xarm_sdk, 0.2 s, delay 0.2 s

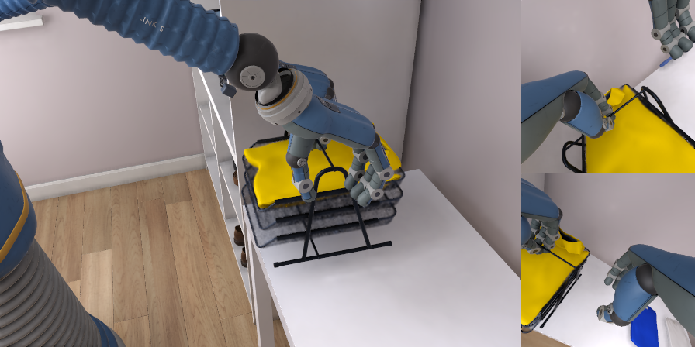R 850 -448 352, -1 0 -100, 100 0 -1, 61, tips 27 31 198, 37 118 199, 7 118 199, -22 118 194. L 905 -207 299, 20 -2 -98, -96 18 -20, 0, tips 27 -68 196, 37 -85 200, 7 -79 198, -22 -82 193. Camera 569 -1142 920, 17 80 -58, 97 -25 -6
right.set_servo_cartesian([849.9, -447.8, 351.6, -179.6, -0.2, 89.8])
right.set_gripper_position(335)
right.move_thumb(26.7, 31.3, 197.5)
right.move_index(36.6, 117.7, 199.4)
right.move_middle(6.9, 117.9, 199.2)
right.move_ring(-22.1, 118.4, 193.5)
left.set_servo_cartesian([904.7, -206.8, 299.0, -168.5, 1.1, -100.3])
left.set_gripper_position(0)
left.move_thumb(27.2, -68.3, 196.2)
left.move_index(37.2, -85.0, 199.7)
left.move_middle(7.2, -79.1, 198.1)
left.move_ring(-21.6, -82.4, 193.2)

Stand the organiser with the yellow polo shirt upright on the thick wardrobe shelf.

right.set_servo_cartesian([848.9, -447.6, 352.7, -179.6, -0.2, 89.8])
right.move_thumb(26.6, 31.4, 197.5)
right.move_middle(6.9, 118.1, 199.3)
right.move_ring(-22.1, 118.6, 193.4)
left.set_servo_cartesian([848.0, -176.8, 309.0, -173.6, 0.4, -99.0])
left.move_thumb(29.3, -94.3, 185.2)
left.move_index(36.0, -66.9, 192.4)
left.move_middle(7.4, -74.2, 195.1)
left.move_ring(-21.8, -79.9, 192.7)
